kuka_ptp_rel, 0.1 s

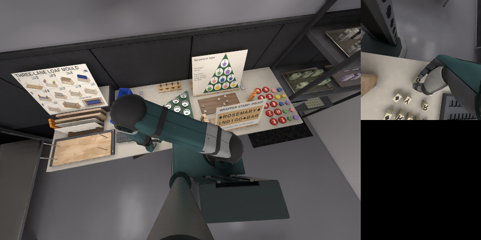R joints -75 57 117 7 -79, 181 338 23, 54 -27 -80, -72 34 -60, 6, tips 15 33 124, 16 62 125, 7 45 62. Torso joints 827. Base. Head -3 68. Camera -3 171 893, 37 -2 -93, -5 -100 0

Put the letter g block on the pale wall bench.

GRIP(8.6)
SET_thumb({thumb_x -0.1, thumb_y -2.0, thumb_z 0.1})
SET_index({index_x 0.1, index_y 2.6, index_z 0.1})
